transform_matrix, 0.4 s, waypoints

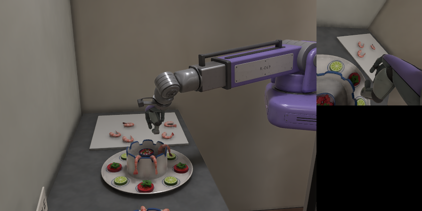R 550 276 101, -1 0 -100, 60 -80 -1, 9, tips 18 28 104, 17 68 106, 6 36 86, -8 31 78, -18 32 70. Base. Camera 244 1231 532, 27 -91 -31, -96 -28 -1
matrix: 0.802 0.597 -0.010 0.550 0.597 -0.802 0.001 0.276 -0.008 -0.007 -1.000 0.101; gripper: 0.009; thumb: 0.018 0.028 0.104; index: 0.017 0.068 0.106; middle: 0.006 0.036 0.086; ring: -0.008 0.031 0.078; little: -0.018 0.032 0.070
base: 0.000 0.000 0.000

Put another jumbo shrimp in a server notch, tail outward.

matrix: 0.811 0.585 0.000 0.682 0.585 -0.811 -0.001 0.203 0.000 0.001 -1.000 0.080; thumb: 0.017 0.028 0.104; ring: -0.008 0.031 0.077; little: -0.018 0.032 0.071
